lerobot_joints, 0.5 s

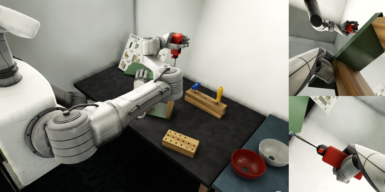R joints 85 17 -85 63 2 -70 19, 878 0 1234, 68 -71 -15, 73 69 4, 0, tips 18 42 128, 23 55 131, 6 49 130, -11 56 129. L joints 36 7 -38 42 -105 -89 122, 746 178 1026, 78 62 6, 6 2 -100, 10, tips 18 -45 132, 28 -70 137, 7 -71 138, -11 -72 132. Torso joints 821. Base. Camera -47 -615 1736, 56 56 -61, 71 -71 0
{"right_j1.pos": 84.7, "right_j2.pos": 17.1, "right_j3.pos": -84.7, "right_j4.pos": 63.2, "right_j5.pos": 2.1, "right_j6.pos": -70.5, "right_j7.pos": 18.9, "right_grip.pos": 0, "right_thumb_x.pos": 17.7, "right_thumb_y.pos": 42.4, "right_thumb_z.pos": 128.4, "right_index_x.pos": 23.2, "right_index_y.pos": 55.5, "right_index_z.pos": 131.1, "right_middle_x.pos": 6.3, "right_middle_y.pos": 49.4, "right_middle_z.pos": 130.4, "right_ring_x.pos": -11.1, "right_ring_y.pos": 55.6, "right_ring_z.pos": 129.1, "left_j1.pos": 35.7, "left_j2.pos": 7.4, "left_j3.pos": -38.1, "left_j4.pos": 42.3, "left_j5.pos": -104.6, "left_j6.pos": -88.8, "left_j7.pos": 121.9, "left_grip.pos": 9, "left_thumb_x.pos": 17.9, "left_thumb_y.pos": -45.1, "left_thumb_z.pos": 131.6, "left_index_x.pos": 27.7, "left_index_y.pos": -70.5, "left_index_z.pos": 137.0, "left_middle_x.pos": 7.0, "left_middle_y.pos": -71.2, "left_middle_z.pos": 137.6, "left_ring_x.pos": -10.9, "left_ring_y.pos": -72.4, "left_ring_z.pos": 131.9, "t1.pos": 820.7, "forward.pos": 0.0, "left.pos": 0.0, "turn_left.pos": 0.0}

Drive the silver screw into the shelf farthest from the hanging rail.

{"right_j1.pos": 84.3, "right_j2.pos": 16.4, "right_j3.pos": -85.5, "right_j4.pos": 61.9, "right_j5.pos": 1.3, "right_j6.pos": -70.3, "right_j7.pos": 19.4, "right_grip.pos": 0, "right_thumb_x.pos": 7.8, "right_thumb_y.pos": 58.6, "right_thumb_z.pos": 123.2, "right_index_x.pos": 22.5, "right_index_y.pos": 45.5, "right_index_z.pos": 127.2, "right_middle_x.pos": 6.0, "right_middle_y.pos": 49.3, "right_middle_z.pos": 129.9, "right_ring_x.pos": -11.3, "right_ring_y.pos": 54.2, "right_ring_z.pos": 128.3, "left_j1.pos": 35.7, "left_j2.pos": 6.9, "left_j3.pos": -37.8, "left_j4.pos": 41.4, "left_j5.pos": -104.3, "left_j6.pos": -89.0, "left_j7.pos": 122.3, "left_grip.pos": 0, "left_thumb_x.pos": 20.7, "left_thumb_y.pos": -71.2, "left_thumb_z.pos": 118.0, "left_index_x.pos": 22.1, "left_index_y.pos": -43.5, "left_index_z.pos": 126.6, "left_middle_x.pos": 5.7, "left_middle_y.pos": -51.2, "left_middle_z.pos": 129.6, "left_ring_x.pos": -11.1, "left_ring_y.pos": -65.7, "left_ring_z.pos": 129.8, "t1.pos": 819.6, "forward.pos": 0.1, "left.pos": -0.1, "turn_left.pos": 0.0}
